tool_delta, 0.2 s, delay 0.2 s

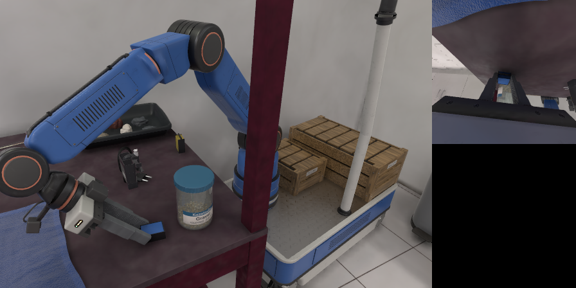R -156 507 511, 68 71 20, -29 1 96, 35. Camera 528, 1 49 87, 100 -1 0

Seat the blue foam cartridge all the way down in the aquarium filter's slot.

R488501488500500500497
